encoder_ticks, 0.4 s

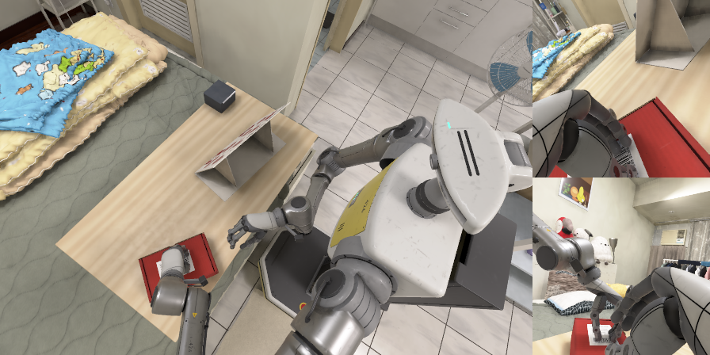R joints 23 13 -82 118 -36 -52 86, 353 225 303, 19 70 -69, 74 36 57, 24, tips 15 30 134, 26 71 135, 7 71 135, -11 43 71. L joints 29 88 -69 125 43 -21 39, 481 356 208, -6 -10 -99, -85 53 0, 21, tips 16 -32 134, 25 -70 135, 7 -69 135, -11 -70 131. Torso joints 773. Base. Camera 271 349 1140, 15 -41 -90, -83 -54 11
2309,2190,1111,3396,1643,1461,3023,24,15,30,134,26,71,135,7,71,135,-11,43,71,2376,3045,1258,3465,2538,1814,2488,21,16,-32,134,25,-70,135,7,-69,135,-11,-70,131,773,0,0,2048

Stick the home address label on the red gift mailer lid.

2311,2189,1113,3393,1646,1462,3023,24,15,30,134,26,70,135,7,70,135,-11,43,70,2366,3028,1256,3446,2530,1820,2484,23,16,-31,134,25,-70,135,7,-70,136,-11,-71,131,773,0,0,2048
